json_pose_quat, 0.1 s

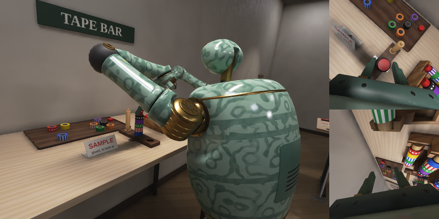R 699 -92 187, 29 67 -69, -83 -18 -53, 52. L 474 161 140, 38 32 -87, 64 -77 0, 46. Base. Camera -224 604 345, 74 -63 -22, -63 -77 8
{"right": {"position": [0.699, -0.092, 0.187], "rotation": [0.389, -0.765, 0.508, 0.068], "gripper": 0.052}, "left": {"position": [0.474, 0.161, 0.140], "rotation": [0.088, -0.909, -0.328, -0.242], "gripper": 0.046}, "base": [0.000, 0.000, 0.000]}

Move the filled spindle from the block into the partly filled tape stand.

{"right": {"position": [0.688, -0.084, 0.187], "rotation": [0.392, -0.783, 0.480, 0.047], "gripper": 0.056}, "left": {"position": [0.473, 0.161, 0.151]}}
